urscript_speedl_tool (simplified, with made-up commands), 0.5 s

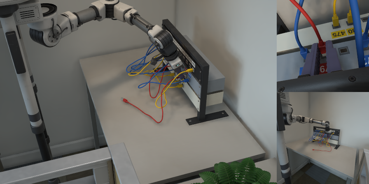R 160 944 1440, 37 92 12, -29 -1 96, 12. Base. Camera 1111, -2 58 81, 100 4 0

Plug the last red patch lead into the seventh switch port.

speedl(in_tool([-0.016, 0.001, 0.007, -0.01, -0.03, 0.00]), a=5)
rq_move(255)
set_base([0.000, 0.000, 0.000])
